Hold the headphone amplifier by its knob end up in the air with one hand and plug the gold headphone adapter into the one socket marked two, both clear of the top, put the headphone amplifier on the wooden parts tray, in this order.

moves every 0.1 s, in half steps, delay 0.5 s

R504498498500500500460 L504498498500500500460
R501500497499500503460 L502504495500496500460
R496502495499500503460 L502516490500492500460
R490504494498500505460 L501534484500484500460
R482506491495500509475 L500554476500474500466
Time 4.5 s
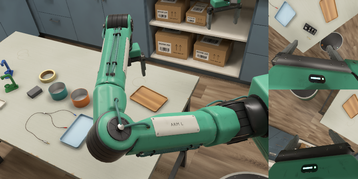C545 R585664506499600500402499479110e676622492 L483665432501600501598499521110e481628340

R479510488493500512500 L499566470497468499500
R476512487493500514500 L498570468497466499500
R475512490493500514500 L499572470500464500500
R474510488493500514500 L500572467500464500500
R476510487493500514500 L500572467497464499500
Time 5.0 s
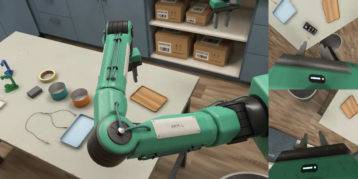C545 R583665505496600498402496479035e676623492 L483671430501600500595499531036e481629338

R476510487493500512500 L498572468497464499500
R475510490493500512500 L499574470499464498500
R474512488493500514500 L499574470500464500500
R476510487493500514500 L501572469498466501500
R476510487493500514500 L500570467497466499500
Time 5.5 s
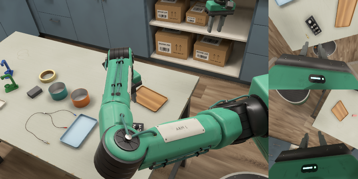C545 R575668502484598492404482480035e675628495 L482692421502600499580499561034e486629329

R474510488493500514500 L499572470499466498500
R474510488493500512500e494518505 L497572470500466500500
R477508489494500512500 L499568474498472501500
R479508488495500513500 L500562482498480501500
R482508491494500512500 L501550488500488500500
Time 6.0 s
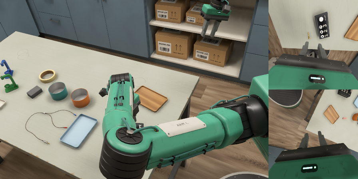C545 R568672500472595485407469482035e674634497 L481713413504600498554499584034e489626327

R488504494496500506500 L502532495
R495500494497500504500 L504516498
R500498496499500503500
hold
R504498498
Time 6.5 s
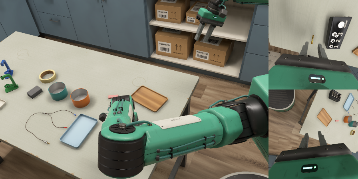C545 R561675497461590480411458484035e673640499 L480732407505600498531500595034e487626330

hold
L501498497500498500500
hold
R505498497
hold
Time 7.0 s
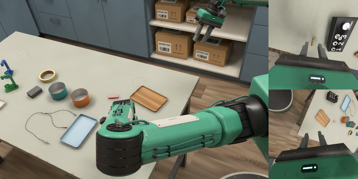C545 R559675496459588478412455485035e673642499 L481736407505600498530500595034e486627331

hold
hold
L502504499501500502487
L500510500
L499518498
L499522498
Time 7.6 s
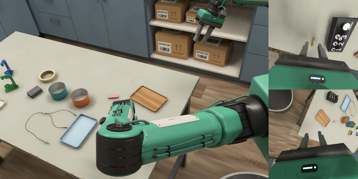C545 R559675496459588478412455485035e673642499 L480736407506600498529500596034e486627331

L502522499
R503496496 L502518499501502502500
L501514497
L502512499500500500500
L502508499
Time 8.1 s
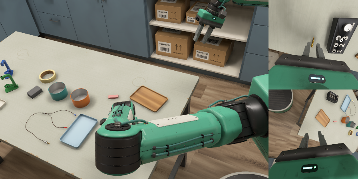C545 R559675496459588478412455485035e673642499 L480738407505600499529500596021e485628332

L502504499
hold
hold
L502498499500500500478
hold
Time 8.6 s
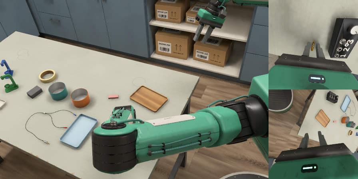C545 R559675496459588478412455485035e673641499 L480744407505600499530500596021e482630334

hold
hold
hold
hold
hold
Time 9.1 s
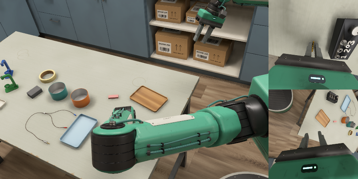C545 R559675496459588478412455485035e673641499 L480745407505600499530500596005e482631335

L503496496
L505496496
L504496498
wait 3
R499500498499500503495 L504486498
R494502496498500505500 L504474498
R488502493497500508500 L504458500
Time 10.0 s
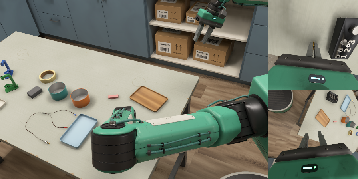C545 R559675496459588478412455485035e673641499 L480744407505600499530500596005e482630335

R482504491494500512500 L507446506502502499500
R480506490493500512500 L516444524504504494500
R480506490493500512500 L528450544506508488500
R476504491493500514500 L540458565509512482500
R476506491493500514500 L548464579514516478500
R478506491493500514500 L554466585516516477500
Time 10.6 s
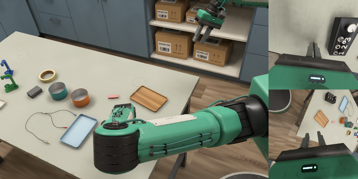C545 R557676495456587477414452485030e673643500 L480739407505600499530500596005e484628333

R480506490493500514500 L556466586516516477500
R480504490493500514500 L557466588514516478500
R480506490493500514500 L554466587514516478500
R480508490494500512500 L554466587516516477500
R482508491494500512500 L556466586516516477500
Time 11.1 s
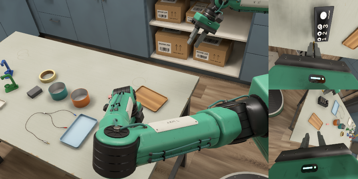C545 R551678493445579472420441489030e672650501 L489727421517598505538489592005e482633333

R488510493 L555464584516518477500
R492516493499500503500 L555464584516518477500
R493516494499498503500e493508499 L554464585514516478500
R495516494e493508499 L554464585514516478500
R497516495500500500500 L555462584516516477500e499582602
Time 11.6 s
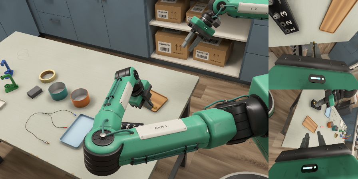C545 R544680491436570467428431493030e670658502 L504717445539591513547468582005e470652346

R497518493 L555464584516516477500e507570599
R497516495 L553464579514514478500e514560600
R497516495 L548468573513514481500
R498512496 L537474555511510486500
R498506496 L525482535506506490500
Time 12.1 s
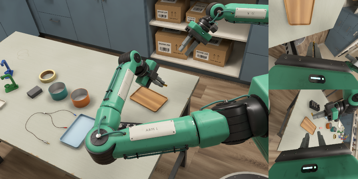C545 R541685490434566465431428493030e669662502 L518708469561578516550447568005e464678370

L513490514
R503498496
L501496497502500499500
hold
L502498499
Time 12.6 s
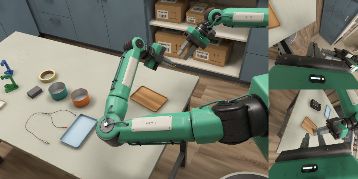C545 R539690489434567465431428494030e667664502 L531699490576563515547430554005e468693395

R502498499500500500494
R501500497
R498504496501500502500
R493510494
R490514494504500503500
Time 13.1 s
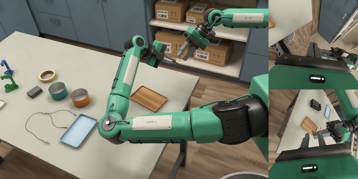C545 R539690489434567465431428494030e667664502 L532698492578560515546428552005e469694397

R488516494
R489514492
R491510491
R492508493
R496506495
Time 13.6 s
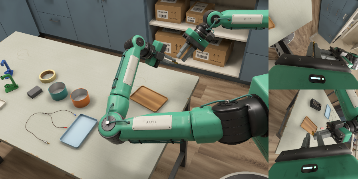C545 R538692488433566466431428493024e666665502 L532698492578561515546428552005e469694397

R498504496
hold
hold
R501498497500500500476
hold
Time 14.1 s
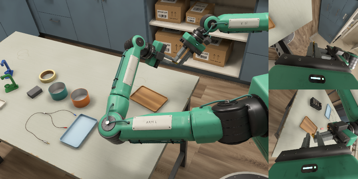C545 R534696487433566466432427492024e664667502 L532698492578561515546428552005e469694397

hold
R504496498
hold
hold
hold
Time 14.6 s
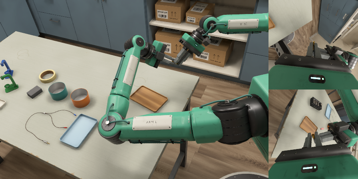C545 R534696487433566466432427492008e663667501 L532698492578561515546428552005e469694397

hold
L502500499500500500515
hold
L503498496
hold
L496492497
L489486496
R506496499 L482482495
R512490503498500501500 L480480494
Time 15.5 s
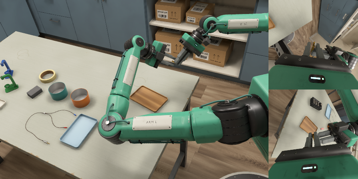C545 R534696487433566466432427492008e663667501 L532698492578560515545428552020e469694397

R516482506496504500500 L482486491499498503540
R518480509488510499500 L483498484495496504540
R517482508483514497500 L476508472492492506540
R511488504477518498500 L465516459487488510540
R505490502474522497500 L456520448484486514527
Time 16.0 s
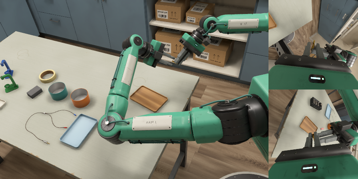C545 R534696487433566466432427492008e663667501 L529696491578560515545428552020e468693396

R505490502473522495500 L449522444483484515500
R505490502473522495500 L449522442483484515500
R505492502474522497500 L449522442483484515500
R504492503474524497500 L448522441481484516500
R504492505474524497500 L448522441481484516500
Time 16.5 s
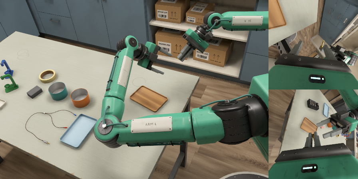C545 R538692489431563465431429509008e668667502 L522697485574565516546434559089e466689388

R505492502474522497500 L448520441483484515500
R505494502474522497500 L448520441483482515500
R506492504473522495500 L448520441481482516500
R506492504473522495500e509486500 L448522441481484516500
R504492505474522497500 L448522441483484515500
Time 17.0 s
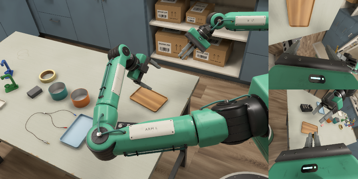C545 R538690490425557465434438542008e671667503 L507704470561578515543452576095e464677370

R504492505474522497500 L448520441483484515500
R506492504473522495500 L448518441481484516500
R506492504471524496500 L447520439481484516500
R504492505474524497500 L450522442483484515500
R504494505474522497500 L454522444484484514500
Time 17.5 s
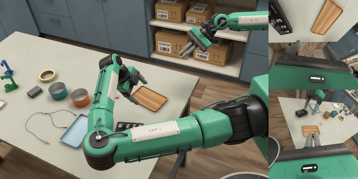C545 R539689491420551468443455569008e675665503 L492710454548587509535472589095e466664355

R506494504474522497500 L461526454487488510500
R506494504476522496500 L475530470490492507500
R504494505480518496500 L488528484494496505500
R504494503486512498500 L497524493
R504496500493506499500 L501514497
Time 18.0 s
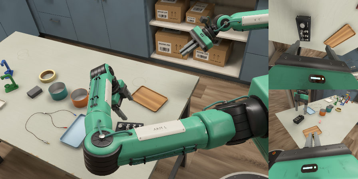C545 R540687493416547474460478589008e679660503 L477717438534594500522492597095e471652346

R504496498497502499500
R504498498
hold
hold
L504506498500500500487
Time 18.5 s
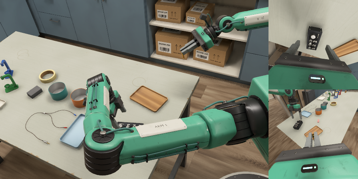C545 R540686494413544479476498597008e681654502 L470725431529596495516501599095e472649345

L504516500
L506530499502500499500
L506540499
L508542498
L507538497
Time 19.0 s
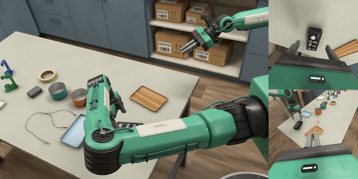C545 R540686494413545479477500597008e681653502 L470726431529596495516501599095e472649345

L505534497
L505532497
L504524500
L504514498
hold
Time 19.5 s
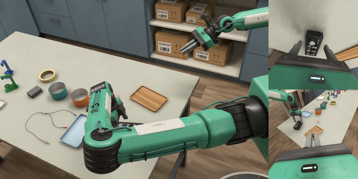C545 R540686494413545479477500597008e681653502 L471736431529596495516500599082e471651346

L504500498
L502498499501500502460
L502498499500500500460
L502496499500500500460
L502496499500500500490
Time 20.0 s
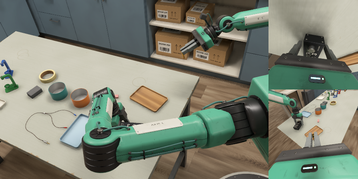C545 R540686494413545479477500597008e681653502 L472743431529596495516500599082e470653348

L502496499500500500490
L502496499500500500490
hold
hold
hold
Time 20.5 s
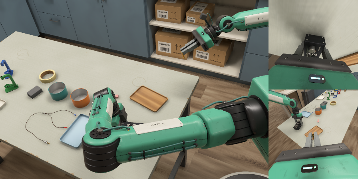C545 R540686494413545479477500597008e681653502 L472743431529596496516500599058e470653348

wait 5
L501484497
L504472498
L504458500
L506444504
L516444519501502497500
L528452536502504495500
L542462556502508495500
L553470570502510495500
L558476576503512492500
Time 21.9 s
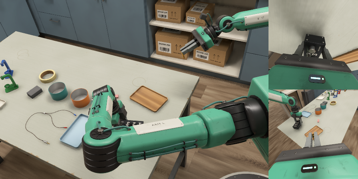C545 R540686494413545479477500597008e681653502 L472738431529596496516500599058e470651347

L558476576503512492500e480590571
L558474576504510494500e486586584
R503498496 L559474578504510494500e493578589
R494500496 L559476578503512492500e501576595
R484498494 L558476576503512492500
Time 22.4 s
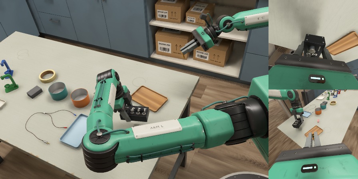C545 R540686494413545479477500597008e681653502 L481727443532595495521498598058e467660353

R467498491 L558476576505512491500
R455500488 L558476576506510493500
R452502487499502503500 L558476576504510494500
R453502489 L560474576503512492500
R463508491 L559474574503512492500e526502592
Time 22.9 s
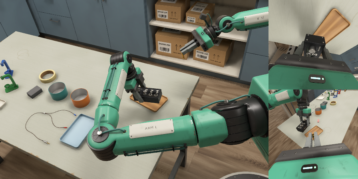C545 R540686494413545479477500597008e680653502 L496721465537593494532494595058e465682376

R472510491500500500500 L551476566504510494500e524490579
R483508492 L539480550503506496500e522494560
R493506494 L525488530503504496500e513492538
L513492514e505494515
L505494502e503500505
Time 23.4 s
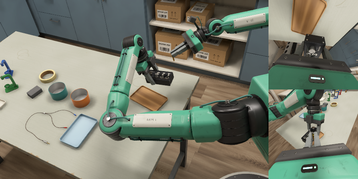C545 R527687492412544480477500597008e668653501 L512715486543590492541488590058e470695404

R503498496 Le503500505
hold
hold
R504502498
R503506496
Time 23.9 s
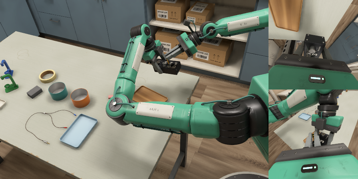C545 R523690491413544480477500597008e663655500 L521712499546588491546485587058e475692417

R503508496
R505508497
R506510499
R506510499
R506512499
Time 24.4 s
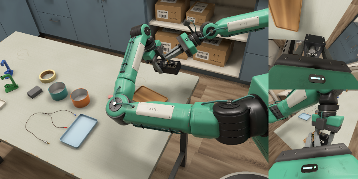C545 R523690491413544480477500597008e663655500 L521712499546588491546485587058e475692417

R507514497
R508514498499498498500
R508514498499496498500
R506516499496486497500
R505514497495476498500
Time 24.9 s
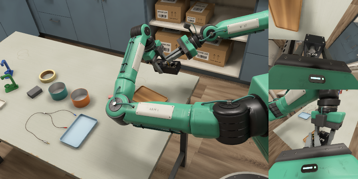C545 R523693491413544480477500597008e663657501 L521712498546588491546484587058e475692417

R505514497492470497500
R505512497492466497500
R505512497492464497500
R505514497492464497500
R505516497491466495500
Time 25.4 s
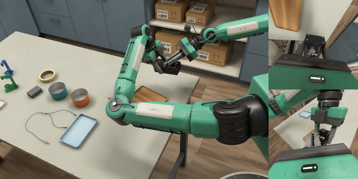C545 R524697491414544475472502596008e664665501 L521712498546589492546484587058e475692417

R506516499493466494500
R506516499494470496500
R506514499496478495500
R506514499498488496500
hold
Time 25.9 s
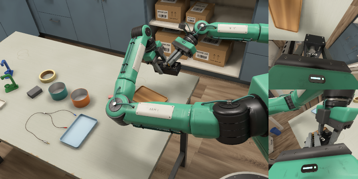C545 R525699491427542445443509582008e655681498 L521713499545589492546485587058e475692417

hold
hold
R502498499504500498510
R501488497505500502507
R501488497
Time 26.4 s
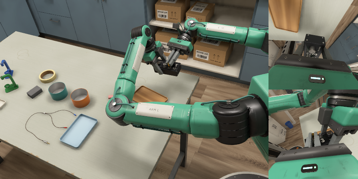C545 R525700491443538427426513565008e642683493 L521713499545589492546485587058e475692417

hold
R506494504
R511492510
R520490519495500504500
R527492525491500509500
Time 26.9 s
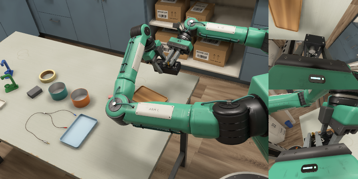C545 R525699491443538428425511565015e642683493 L521711498546588492546484587058e475692417

R532496531484502514500
R533500533482504517500
R529500528483502515500
R522498518486502507540
R512498506479506488540
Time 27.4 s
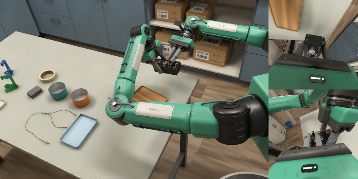C545 R528698494442536427425511565015e643682493 L521712498546588491546484587058e475692417

R506498499468510464540
R503496496454512444540
R503496496446516433500
R503498496441518426500e495476504
R504498498438518425500
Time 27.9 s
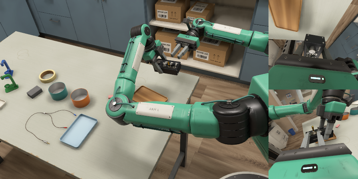C545 R534698502437519425426514566038e648690494 L521712499546588491546485587058e475692417

R504498498441518426500
R504498498441518426500
R504496498451516439500
R503500496463512454500
R501510493479506474500
